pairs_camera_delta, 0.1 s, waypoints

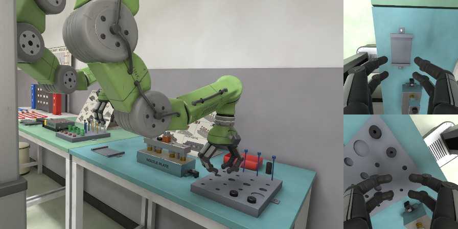R 150 180 699, -7 99 12, -97 -4 -25, 30, tips 18 -23 131, 18 23 131, -18 22 130, -18 -22 130. L -301 28 1054, -6 99 12, 63 -5 78, 54, tips 18 35 147, 18 -35 147, -18 -35 147, -18 35 146. Base. Camera 299, 6 -99 -12

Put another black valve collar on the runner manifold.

R: position x=+28 y=+32 z=-31 rotation rx=-0.2 ry=+2.8 rz=-0.2 grip=-1 thumb thumb_x=+0 thumb_y=+0 thumb_z=+0 index index_x=+0 index_y=+0 index_z=+0 middle middle_x=+0 middle_y=+0 middle_z=+0 ring ring_x=+0 ring_y=+1 ring_z=+0 | L: position x=+0 y=+0 z=+0 rotation rx=+0.3 ry=+0.3 rz=+0.0 grip=+1 thumb thumb_x=+0 thumb_y=+0 thumb_z=+0 index index_x=+0 index_y=+0 index_z=+0 middle middle_x=+0 middle_y=+0 middle_z=+0 ring ring_x=+0 ring_y=+0 ring_z=+0 | base forward=+0 left=+0 turn_left=+0.0
